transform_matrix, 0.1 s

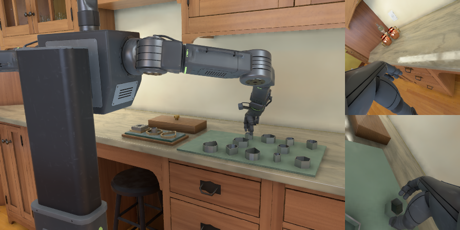R 577 -397 47, 0 0 -100, 90 43 0, 46, tips 13 10 105, 20 68 106, 6 69 106, -8 33 55, -18 33 50. L 268 540 201, 0 0 -100, -71 -70 0, 81, tips 13 10 103, 18 -89 104, 3 -90 105, -11 -90 102, -24 -88 86. Base. Camera -660 -617 403, 88 42 -22, 43 -90 -3
right matrix: -0.428 0.904 0.000 0.577 0.904 0.428 0.005 -0.397 0.004 0.002 -1.000 0.047; gripper: 0.046; thumb: 0.013 0.010 0.105; index: 0.020 0.068 0.106; middle: 0.006 0.069 0.106; ring: -0.008 0.033 0.055; little: -0.018 0.033 0.050
left matrix: 0.704 -0.710 0.003 0.268 -0.710 -0.704 -0.003 0.540 0.004 0.000 -1.000 0.201; gripper: 0.081; thumb: 0.013 0.010 0.103; index: 0.018 -0.089 0.104; middle: 0.003 -0.090 0.105; ring: -0.011 -0.090 0.102; little: -0.024 -0.088 0.086
base: 0.000 0.000 0.000

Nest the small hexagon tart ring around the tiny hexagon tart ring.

right matrix: -0.428 0.904 0.001 0.577 0.904 0.428 0.004 -0.398 0.003 0.002 -1.000 0.035; gripper: 0.033; thumb: 0.013 0.019 0.105; index: 0.020 0.060 0.106; middle: 0.006 0.060 0.106; ring: -0.008 0.034 0.054; little: -0.018 0.033 0.049
left matrix: 0.704 -0.710 0.003 0.268 -0.710 -0.704 -0.002 0.540 0.004 -0.001 -1.000 0.201
